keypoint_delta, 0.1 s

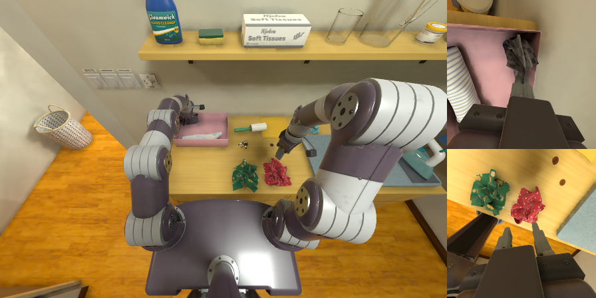R 262 563 337, 0 100 0, 82 0 57, 44. L -205 682 690, 0 89 46, 15 -45 88, 4. Base. Head 0 57. Camera 1675, 0 84 54, 100 0 0

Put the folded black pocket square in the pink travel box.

R500500500500500500500500500 L500512488500499501500502493 B500500500
